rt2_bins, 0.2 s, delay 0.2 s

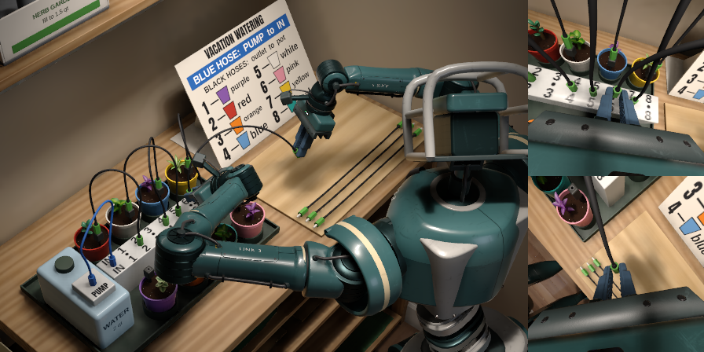R 503 8 157, 8 33 -94, 98 -19 1, 14. L 536 284 130, 72 22 -66, 29 -96 1, 14. Base. Camera -671 911 1488, 60 -41 -69, -56 -83 1

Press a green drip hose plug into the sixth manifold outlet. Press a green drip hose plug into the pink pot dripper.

0 128 128 128 128 128 128 255 127 128 122 128 128 128 255 128 128 128
